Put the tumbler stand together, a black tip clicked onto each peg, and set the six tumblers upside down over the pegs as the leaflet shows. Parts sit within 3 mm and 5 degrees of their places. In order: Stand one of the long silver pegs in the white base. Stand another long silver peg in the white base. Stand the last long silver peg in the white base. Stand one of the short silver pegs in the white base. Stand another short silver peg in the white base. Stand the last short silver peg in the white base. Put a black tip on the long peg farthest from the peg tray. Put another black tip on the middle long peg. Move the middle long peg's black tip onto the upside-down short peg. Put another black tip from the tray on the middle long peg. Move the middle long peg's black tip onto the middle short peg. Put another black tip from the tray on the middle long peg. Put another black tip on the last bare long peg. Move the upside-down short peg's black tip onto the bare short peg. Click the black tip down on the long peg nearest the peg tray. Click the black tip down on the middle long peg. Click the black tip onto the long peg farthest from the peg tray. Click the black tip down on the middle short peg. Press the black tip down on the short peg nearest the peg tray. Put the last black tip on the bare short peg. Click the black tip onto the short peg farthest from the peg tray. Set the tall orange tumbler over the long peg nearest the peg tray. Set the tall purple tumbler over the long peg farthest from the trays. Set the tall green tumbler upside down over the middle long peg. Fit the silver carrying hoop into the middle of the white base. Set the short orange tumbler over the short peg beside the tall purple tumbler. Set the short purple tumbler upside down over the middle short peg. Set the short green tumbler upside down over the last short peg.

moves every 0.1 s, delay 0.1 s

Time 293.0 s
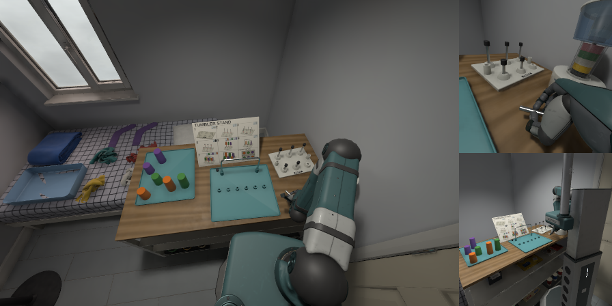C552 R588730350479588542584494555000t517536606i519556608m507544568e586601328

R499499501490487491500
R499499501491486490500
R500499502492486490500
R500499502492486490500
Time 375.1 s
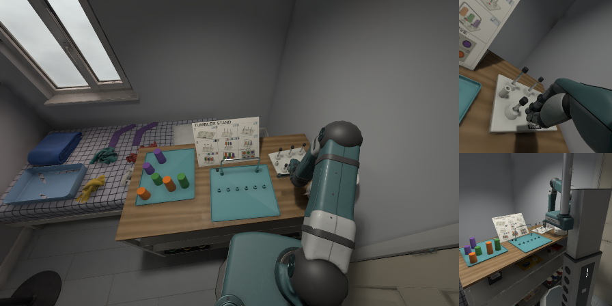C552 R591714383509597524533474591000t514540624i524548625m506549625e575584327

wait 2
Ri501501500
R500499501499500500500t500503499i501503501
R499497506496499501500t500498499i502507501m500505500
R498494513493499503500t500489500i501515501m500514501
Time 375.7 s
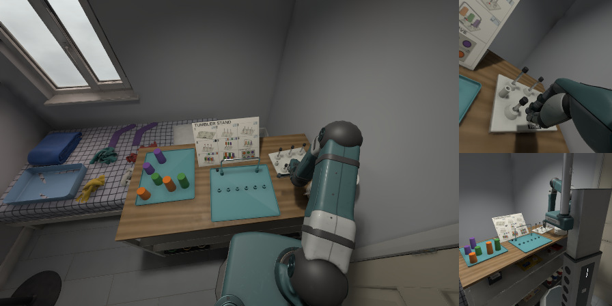C552 R591714383509597524533475591000t515540624i524549625m506549625e575584327

R498495520489499505500t499482500i502518500m501519500
R498497523486498505500i501517499m500516500
R498499519488498504500t500491500i499511499m500509500
R498501514491499503500
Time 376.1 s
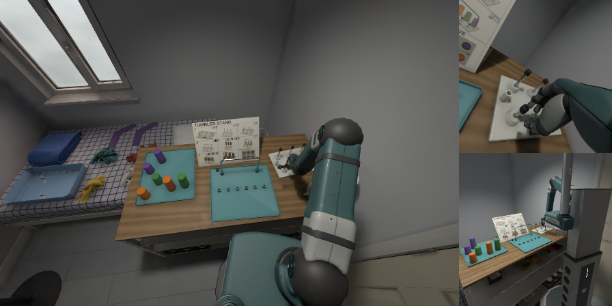C552 R590712390503600509532491594025t514526624i526566626m507567625e573581327

R499502509495500502500t501499500
R499501506498500501500
hold
hold
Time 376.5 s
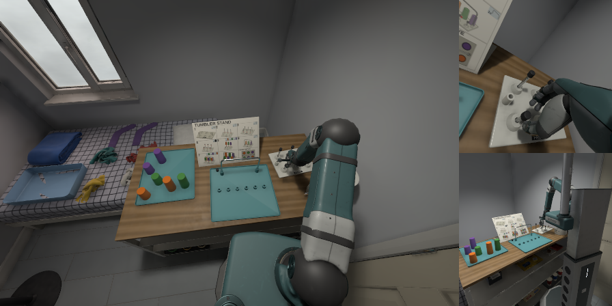C552 R590713394500600500531500595032t515523624i524571625m506570625e572582327

hold
hold
R501506500
R501512500
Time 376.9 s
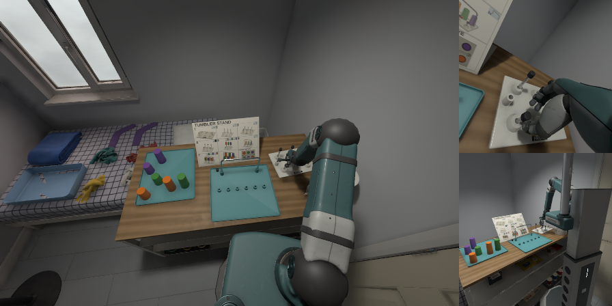C552 R590714394500600500531500595032t515523624i524571625m506570625e572583328

R501513499
R500510499
R500507500
R500504500
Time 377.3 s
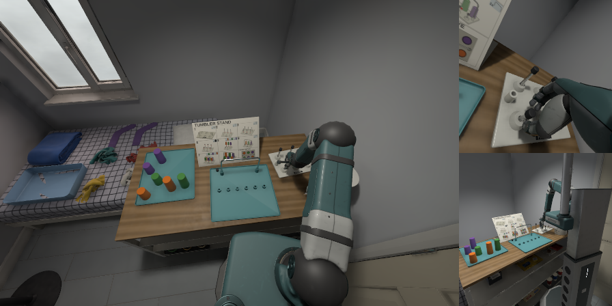C552 R590718394500600500531500595032t515523624i524571625m506570625e573586329

R500502500
hold
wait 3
Rt500504500i500495500m500495500
hold
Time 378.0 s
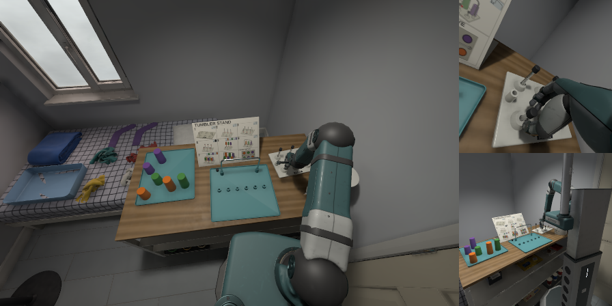C552 R590719394500600500531500595032t515523624i524571625m506570625e573587329

Rt500504500i500495500m500495500
Rt500504500i500494500m500495500
Ri500495500m500495500
Rt500503500i500494500m500495500
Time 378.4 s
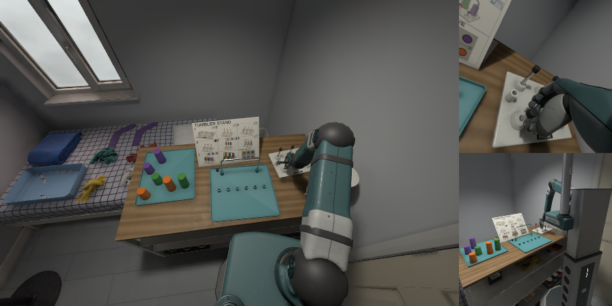C552 R590719394500600500531500595022t515527624i524565626m506564625e573587329

Rt500503500i500494500m500495500
Rt500504500i500494500m500495500
Rt500504500i500494500m500495500
Rt500501500i500498499m500499500
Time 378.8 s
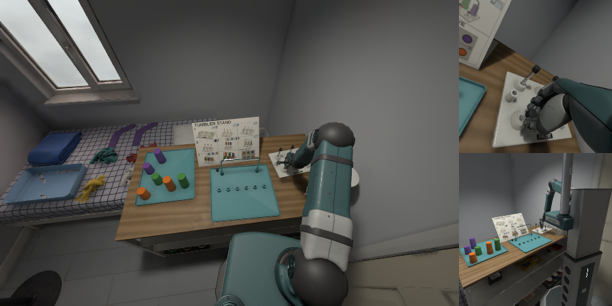C552 R590719394500600500531500595013t515530624i524558626m506558626e573587329

Rt501507498i499496498m500498498
Rt501513496i498494497m499495497
Rt502516495i498492497m499493496
hold
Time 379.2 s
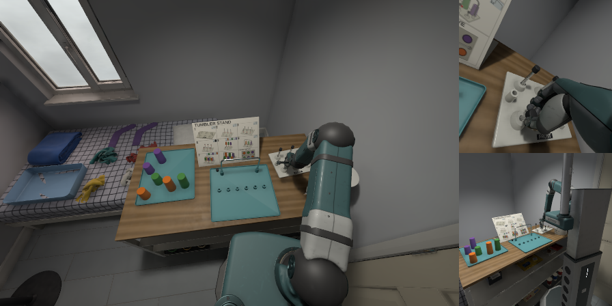C552 R590719394500600500531500595011t515531624i524557625m506557625e573587329

Rt502515495i498491497m500493497
hold
hold
hold
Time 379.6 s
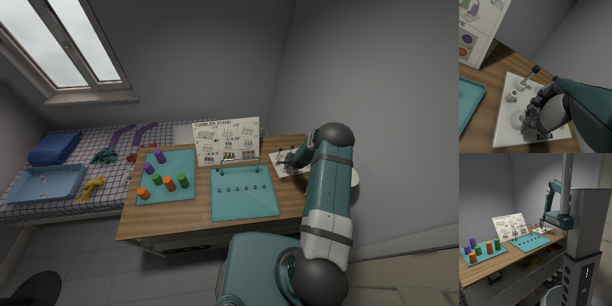C552 R590719394500600500531500595009t515532624i524557626m506557625e573587329

R500500498
R499500496
R499499495
R498499495
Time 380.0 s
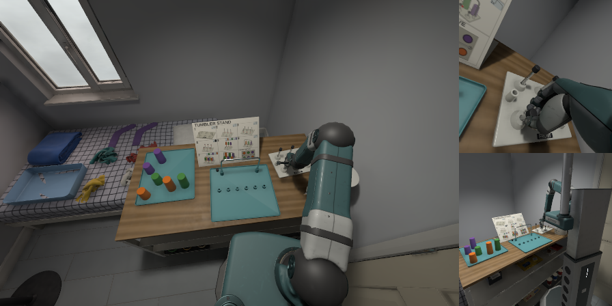C552 R590719393500600500531500595009t515533624i524557626m506557625e573587329

R499498495499499500500
R499497496
R499496497t501513496i497489496
R499495497
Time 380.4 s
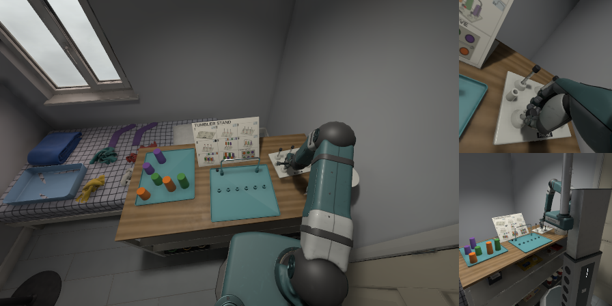C552 R589719392500600500530500595009t515533624i524558626m506558625e573586328

hold
hold
hold
R499500497
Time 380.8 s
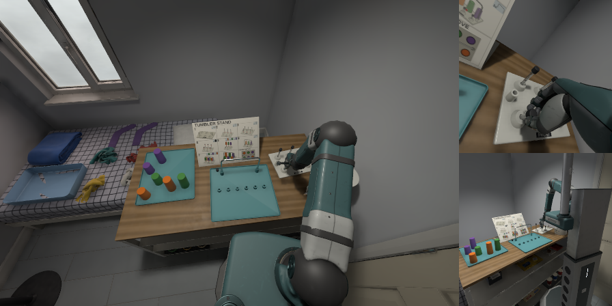C552 R589717392500600500530500595010t515532624i524557626m506556625e573585328

R499500495
R499499495
R499498494
R498498494
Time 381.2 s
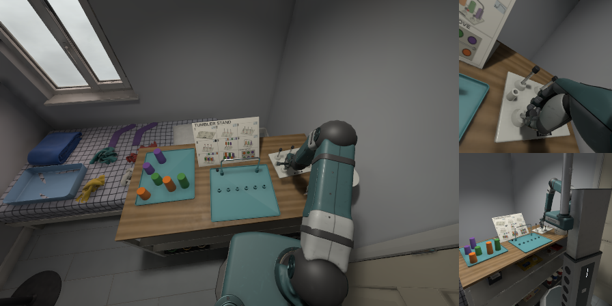C552 R589717391500600500530500595010t515532624i524557626m506557625e572584328

R498498494
R498497494
R498497494
hold
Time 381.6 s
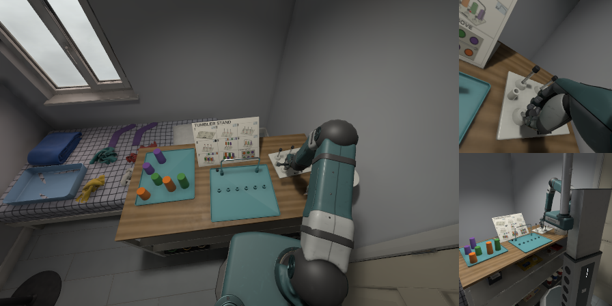C552 R588717389500600500530500595011t515532624i524558626m506558625e572583327

hold
hold
hold
R499497496
R499496496
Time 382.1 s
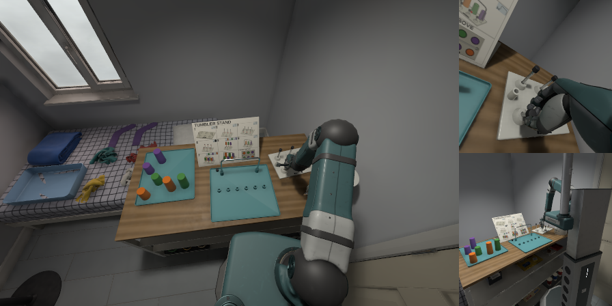C552 R588717389500600500530500595011t515532624i524558626m506558626e572583327

R498495496
R498495496
hold
hold
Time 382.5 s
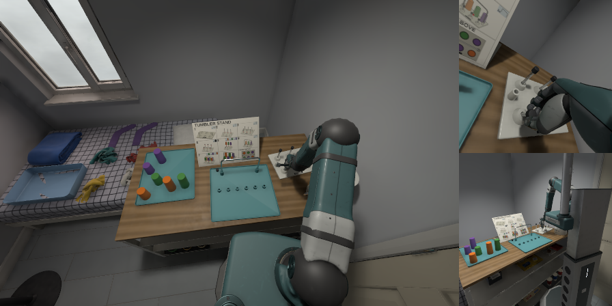C552 R588715388500600500530500595011t515531624i524558626m506557625e572582327

hold
hold
R501502500
R501503501
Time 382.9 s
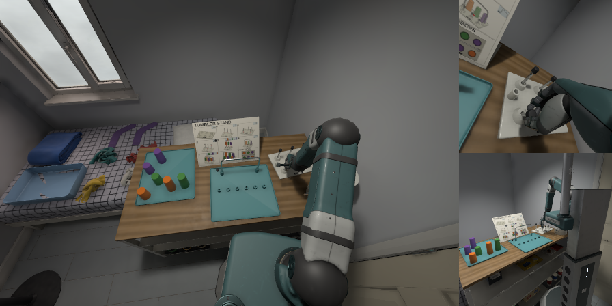C552 R588715388500600500530500595011t515531624i524557626m506557625e572581327

R501504502
R502503503
R502502503
R502501504
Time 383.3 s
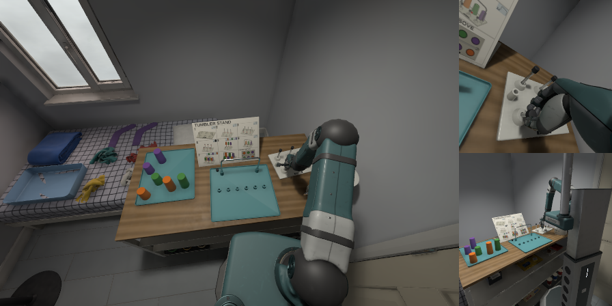C552 R588717389500600500530500595011t515531624i524557626m506557625e572583328

R503501505
R503502505500501500500t502516495m500494498
R503503505
R502504504
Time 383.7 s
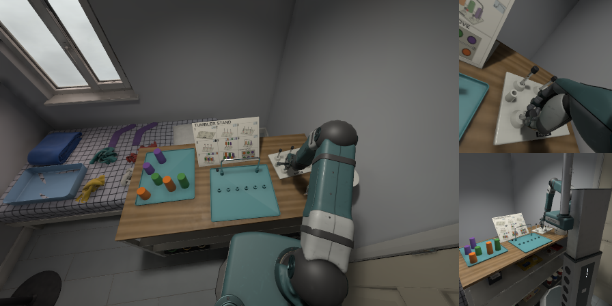C552 R589717391500600500531500595010t515532624i524557626m506557625e573584328

R501504502
R501504501
hold
R500501500
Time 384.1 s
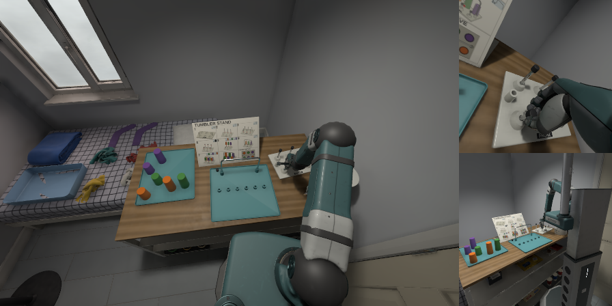C552 R590719392500600500531500595010t515532624i524557626m507557625e573586329

hold
hold
Rt501507498i499495498m500496498
Rt500499500i500499500m500499500
Rt500498500i500502500m500502500
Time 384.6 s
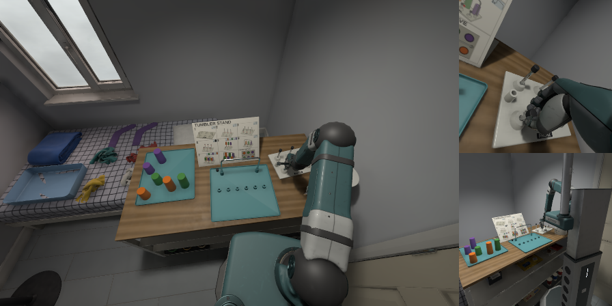C552 R590719392500600500531500595010t514532624i524557626m507557625e573586329

Rt500496500i500504500m500505500
Rt500490500i500513500m500513500
Rt501490500i500514499m500515499
Rt501496500i500510499m500509499
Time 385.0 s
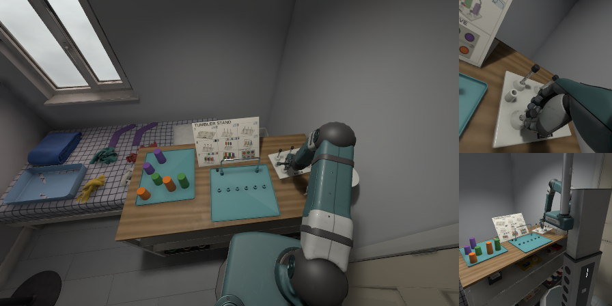C552 R590719392500600500531500595020t514527624i524562626m507562625e573586329

Ri500503500m500503500
R500494500500500500500
R500485500
R503475499500500499500i500499500m500499500
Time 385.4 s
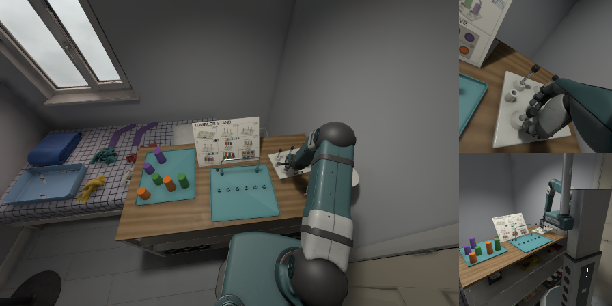C552 R590718392500600500531500595034t515523624i524571625m507571625e573586328

R509466497500500498500
R516459495501499497500
R521456493501498495500
R525454492501497493500
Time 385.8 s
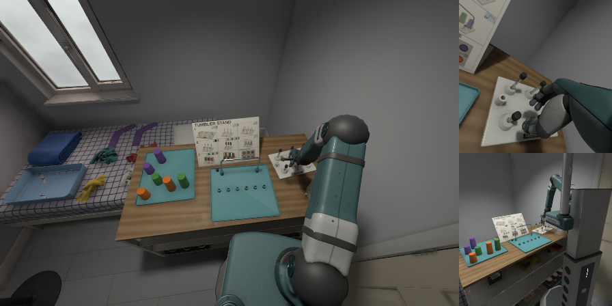C552 R593705391503600501531498595033t515523624i524570626m507571625e573575323

R527453492500496492500
R527453491500496492500
R527453491500497492500
R526455491500497492500
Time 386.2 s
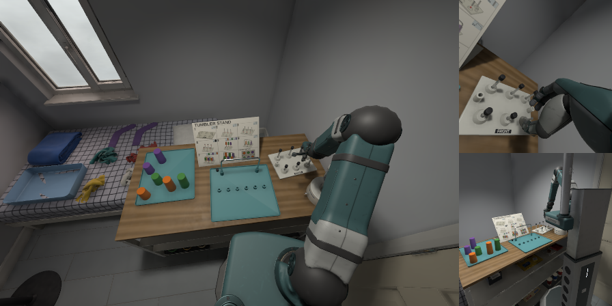C552 R605685388514599502525494597033t515523624i524570626m507571625e574560313

R526457492500498493500
R523463493500499495500
R516474495500500497500
R510485496500500498500
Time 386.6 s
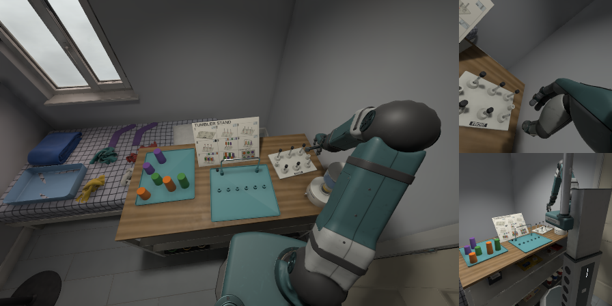C552 R615667385523597504521491597033t515523624i524570626m507571625e574551303

R506492498
R504496499
hold
hold
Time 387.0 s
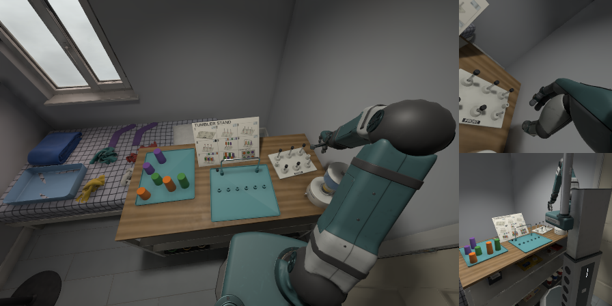C552 R618662383525597503521491597033t515523624i524570626m507571625e574548300

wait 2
R500500500500500500500 B499500501
B494500503
B485500505
R500499498 B475500508
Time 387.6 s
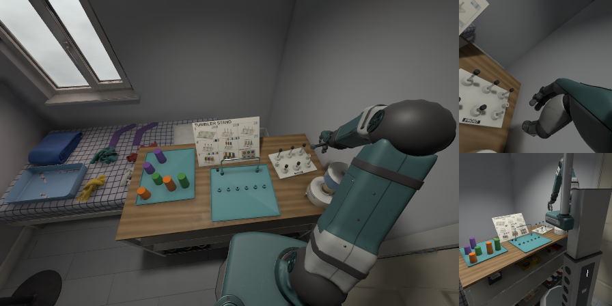C552 R618662383525597503521491597033t515523624i524570626m507571625e574548299

B464500512
B454499515
B446499518
B440499519
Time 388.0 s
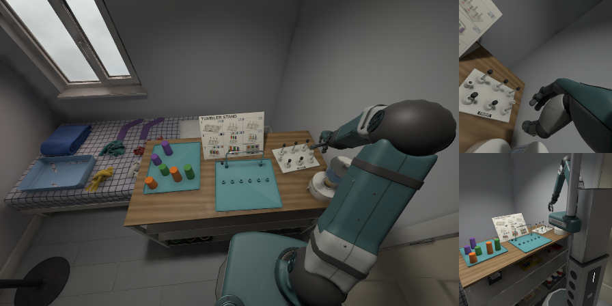C552 R618662383525597503522491597033t515523624i524570626m507571625e573548296

B436499520
R500500500 B432499523
B431499524
B432498524
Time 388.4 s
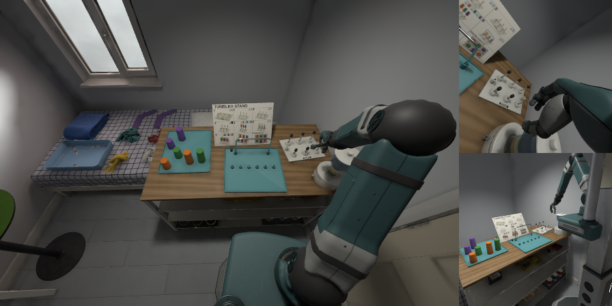C552 R618662383525597503522491597033t515523624i524570626m507571625e573548296

B435499523
B439499519
B445499518
B452499517
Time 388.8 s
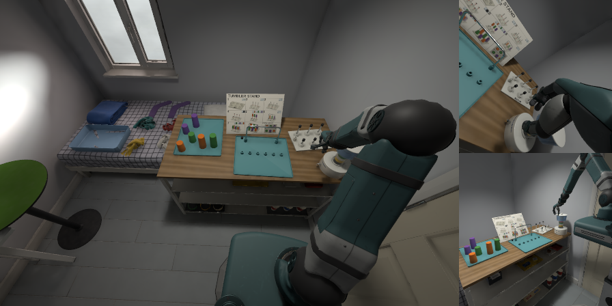C552 R618662384525597503522491597033t515523624i524570626m507571625e573548298

B461499513
B471500509
B482500505
hold
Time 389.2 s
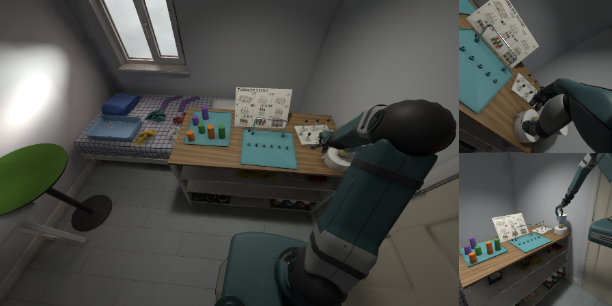C552 R618662384525597504521491597033t515523624i524570626m507571625e574548301

hold
hold
B502500502
B509500508
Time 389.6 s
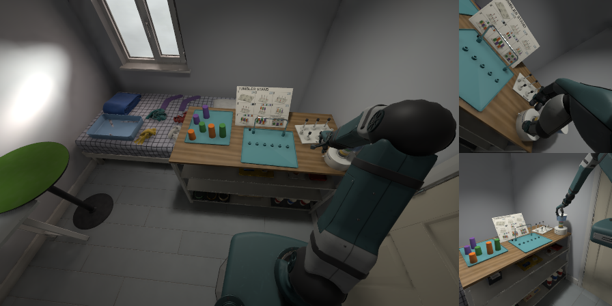C552 R618662383525597503521491597033t515523624i524570626m507571625e574548299

B521500518
B533501529
R500502504 B543502538
B551502544
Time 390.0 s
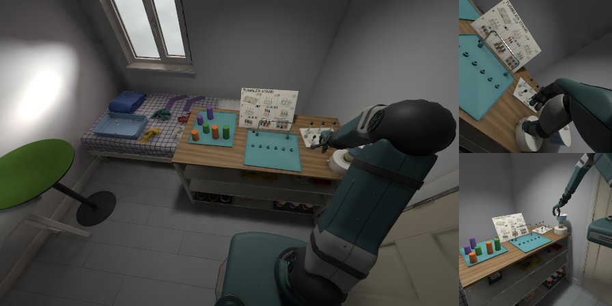C552 R618662384525597503521491597033t515523624i524570626m507571625e573548303

R499500500 B558503548
B563503554
B566503556
B568504557
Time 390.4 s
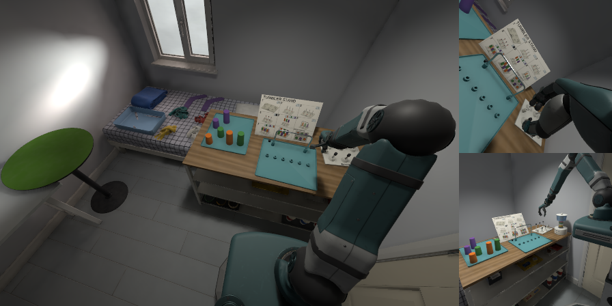C552 R618662384525597504521491597033t515523624i524570626m507571625e573549300

B567504557
R499499500 B564503553
B559503548
B553503545
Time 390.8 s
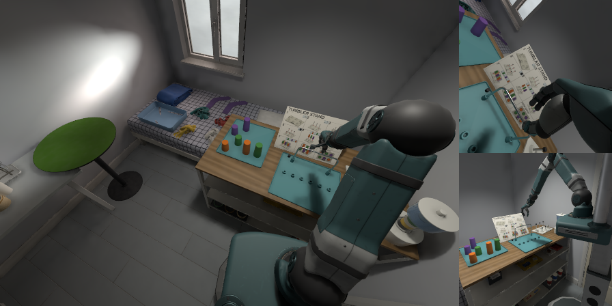C552 R618662383525597503521491597033t515523624i524570626m507571625e574548299

B544502537
B535501528
R500499498 B525501520
B514501512
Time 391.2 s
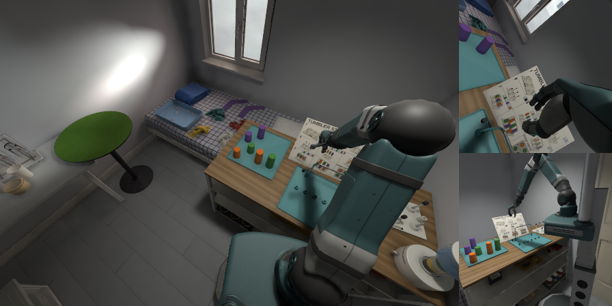C552 R618662383525597503521491597033t515523624i524570626m507571625e574548299

R501499498
hold
hold
hold
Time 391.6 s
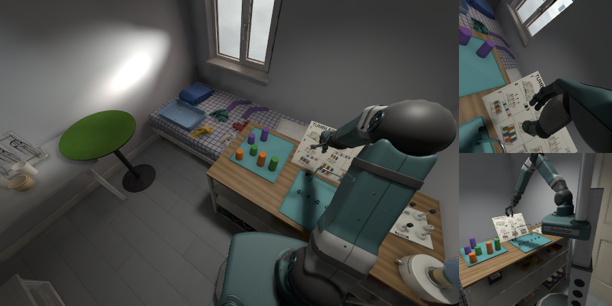C552 R619662383525597503522491597033t515523624i524570626m507571625e574548300

hold
R500501500 B500500500
R500505499e500505500
R500511500e500511500
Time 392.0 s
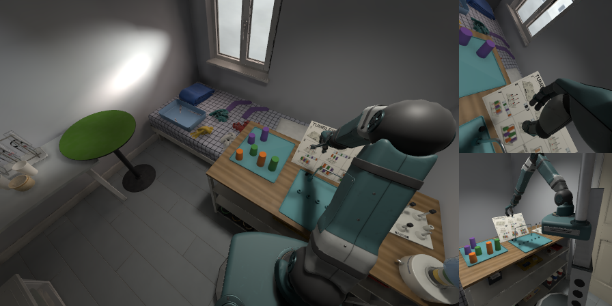C552 R618662383525597503522491597033t515523624i524570626m507571625e574549300

R500517500e500517499
R500521500e500521500
R500525500e501524502
R500526500e501524502
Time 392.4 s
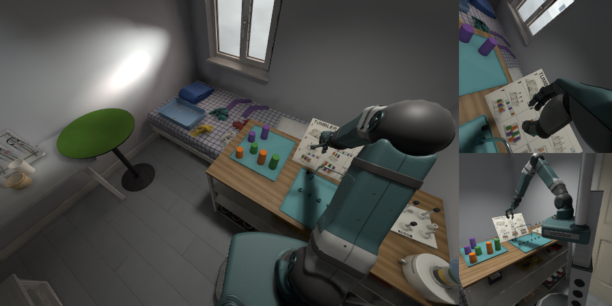C552 R618663383525597503522491597033t515523624i524570626m507571625e574550300

R500525500e501523501
R500522500e500522500
R500521500e500521500
R500519500e500520499
